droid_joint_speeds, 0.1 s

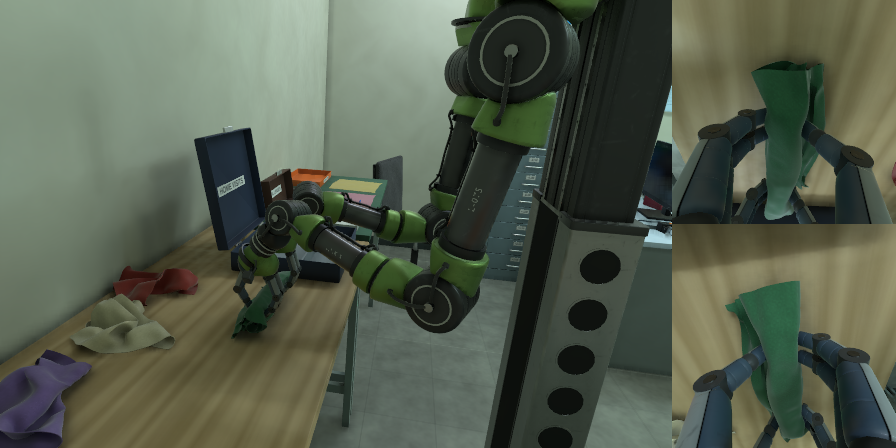R joints -19 1 106 -12 -69 -158, 515 -89 872, -1 5 -100, -100 3 1, 26, tips 0 -23 146, 12 20 147, -12 20 148. L joints -25 4 103 -13 -69 -155, 519 36 873, 0 -6 -100, 100 -4 0, 26, tips 0 23 146, 12 -19 147, -12 -21 147. Torso joints 663. Base. Camera 219 847 1356, 15 -94 -31, -98 -18 5

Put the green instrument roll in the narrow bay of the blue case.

[0.00, 0.00, 0.05, 0.00, -0.05, -0.01, 0.91, 0.000, 0.000, 0.000, 0.000, 0.000, 0.000, 0.000, 0.000, 0.000, 0.00, 0.01, 0.05, 0.00, -0.06, -0.01, 0.92, 0.000, 0.000, 0.000, 0.000, 0.000, 0.000, 0.000, 0.000, 0.000, 0.000, 0.000, 0.000, 0.00]
